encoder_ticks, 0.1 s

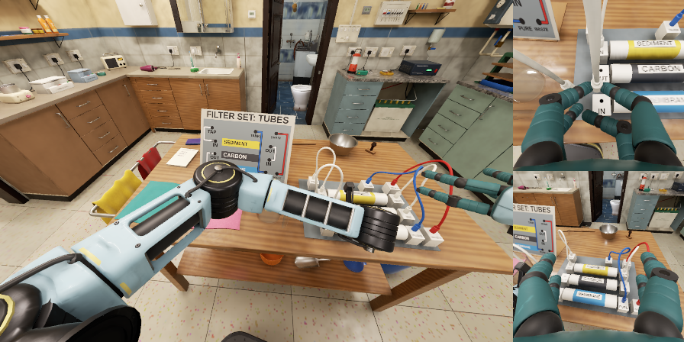R joints 19 22 26 135 52 -93 83, 498 -302 310, 87 32 -37, 34 -94 0, 112, tips 18 -67 131, 19 66 131, -19 66 131, -19 -66 131. L joints 83 -8 -96 82 -137 93 12, 504 -109 109, 65 12 -75, 17 -98 -1, 7, tips 18 9 130, 19 -14 130, -19 -31 132, -19 -15 116. Torso joints 654. Base. Head 17 41. Camera 134 23 562, 72 22 -66, 30 -95 0
2268,2303,2339,3588,2639,989,2989,112,18,-67,131,19,66,131,-19,66,131,-19,-66,131,2991,1954,960,2981,487,3112,2180,7,18,9,130,19,-14,130,-19,-31,132,-19,-15,116,654,0,0,2048,2244,2517

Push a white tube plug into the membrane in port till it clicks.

2267,2302,2339,3588,2639,989,2988,112,18,-66,130,19,66,131,-19,66,131,-19,-66,132,2977,1939,947,2967,477,3102,2190,0,18,-12,118,19,23,105,-19,-31,132,-19,-15,116,654,0,0,2048,2244,2517
